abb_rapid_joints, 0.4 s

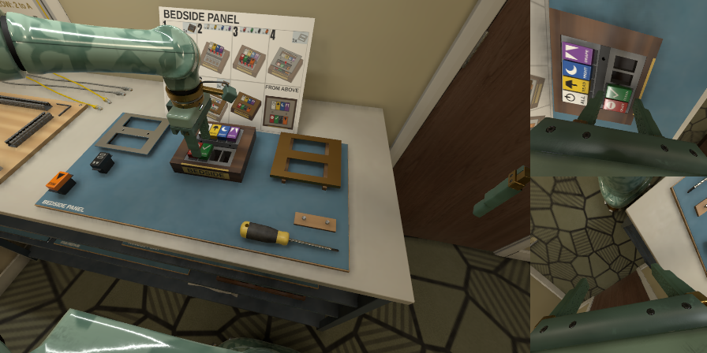R joints 129 75 -113 128 -115 109 -141, 378 -330 164, 0 1 -100, 39 92 1, 110. L joints 112 44 -115 95 124 -88 165, 523 251 83, 0 1 -100, -100 -1 0, 52. Torso joints 295. Base. Head 12 52. Camera 157 15 474, 60 13 -79, 21 -98 0
T_ROB_R: MoveAbsJ [129.0,75.3,-113.3,127.7,-115.4,109.0,-140.9], vmax, fine, tool0;
T_ROB_R: g_MoveTo 110.0;
T_ROB_L: MoveAbsJ [112.1,43.8,-114.6,95.5,123.7,-88.3,165.3], vmax, fine, tool0;
T_ROB_L: g_MoveTo 52.0;
Set_torso [295.4];
Set_base [0.0,0.0,0.0];
Set_head [11.9,52.0];

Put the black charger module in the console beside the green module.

T_ROB_L: MoveAbsJ [114.2,56.2,-115.3,98.9,123.7,-91.7,158.7], vmax, fine, tool0;
T_ROB_L: g_MoveTo 56.0;
Set_base [0.0,-0.1,0.0];
